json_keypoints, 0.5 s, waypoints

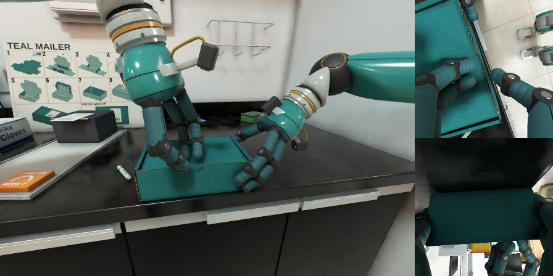R 486 -76 27, -9 73 -67, -99 -12 0, 111, tips 0 -66 147, 12 60 149, -12 64 148. L 421 13 72, -1 -29 -96, -96 28 -7, 16, tips 0 17 144, 12 -16 145, -12 -17 146. Base. Head -3 20. Camera 201 -6 182, 94 -5 -34, -6 -100 0
{"right": {"points": [496.6, -164.2, 108.2, 551.2, -68.4, 27.2, 420.7, -83.9, 27.5], "thumb": [0.0, -66.5, 147.0], "index": [11.5, 60.5, 148.9], "middle": [-11.5, 63.6, 148.3]}, "left": {"points": [422.5, 47.9, 186.6, 403.5, 17.9, 70.6, 438.2, 7.8, 73.2], "thumb": [0.0, 16.6, 143.5], "index": [11.5, -16.3, 145.3], "middle": [-11.5, -17.2, 145.6]}, "base": [0.0, 0.0, 0.000], "head": [-0.058, 0.351]}

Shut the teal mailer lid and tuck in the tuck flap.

{"right": {"points": [496.3, -164.0, 108.9, 543.9, -69.5, 27.6, 427.8, -83.2, 27.7], "thumb": [0.0, -45.9, 151.1], "index": [11.5, 33.7, 150.5], "middle": [-11.5, 50.0, 151.4]}, "left": {"points": [422.9, 47.7, 214.7, 400.5, 18.6, 98.3, 442.7, 6.5, 101.6], "thumb": [0.0, 21.4, 145.5], "index": [11.5, -19.7, 146.6], "middle": [-11.5, -20.2, 146.8]}, "base": [0.1, 0.0, 0.000]}
